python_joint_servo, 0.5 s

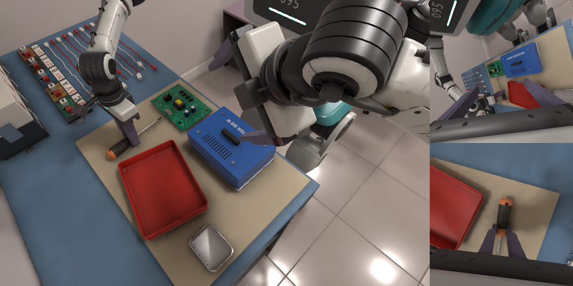R joints 86 38 -94 85 85 -80 41, 534 -211 23, 5 1 -100, 12 -99 0, 27. L joints 91 48 -62 104 124 -86 -128, 394 81 295, -13 -63 -77, 16 75 -64, 128. Torso joints 318. Base. Camera 615 302 614, -35 -45 -82, -74 67 -5
right.servo_j([1.494, 0.670, -1.648, 1.488, 1.491, -1.400, 0.712])
right.gripper.move(0.027)
left.servo_j([1.581, 0.834, -1.084, 1.820, 2.164, -1.505, -2.227])
left.gripper.move(0.128)
torso.move(0.318)
base.move(0.000, 0.000, 0.000)

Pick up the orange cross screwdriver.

right.servo_j([1.594, 0.729, -1.573, 1.688, 1.496, -1.470, 0.711])
right.gripper.move(0.001)
